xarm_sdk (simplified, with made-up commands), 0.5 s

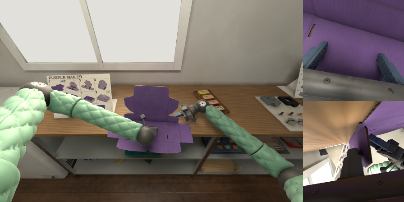R 699 -144 866, -10 92 -38, -99 -11 1, 0. L 629 25 838, 74 -2 -68, -2 -100 0, 100. Base. Head 0 40. Camera 144 -2 1481, 76 0 -65, 0 -100 0
right.set_servo_cartesian([699.0, -144.3, 865.7, 179.0, 67.5, -84.8])
right.set_gripper_position(0)
left.set_servo_cartesian([628.9, 25.4, 837.9, 180.0, -47.5, -1.4])
left.set_gripper_position(772)
base.move(0.0, 0.0, 0.0)
head.move(-0.1, 40.1)

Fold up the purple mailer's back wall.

right.set_servo_cartesian([666.8, -167.1, 866.5, 180.1, 64.6, -96.8])
left.set_servo_cartesian([629.1, 27.3, 821.2, 179.9, -45.5, -1.3])
base.move(0.0, 0.1, 0.0)
head.move(0.1, 40.0)
